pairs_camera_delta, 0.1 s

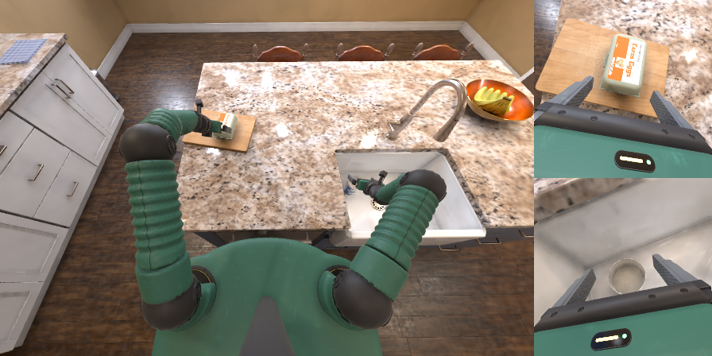R 510 3 1032, 11 -28 95, 99 14 -8, 110. L -237 -235 912, 9 -14 99, 99 14 -7, 110. Base. Camera 1749, 0 -46 -89

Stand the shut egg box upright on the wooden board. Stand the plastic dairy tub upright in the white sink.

R: position x=-2 y=-9 z=-28 rotation rx=-7.6 ry=-1.4 rz=+0.7 | L: position x=-2 y=-1 z=-33 rotation rx=-0.4 ry=+0.1 rz=+0.1 | base forward=+0 left=+0 turn_left=+0.0
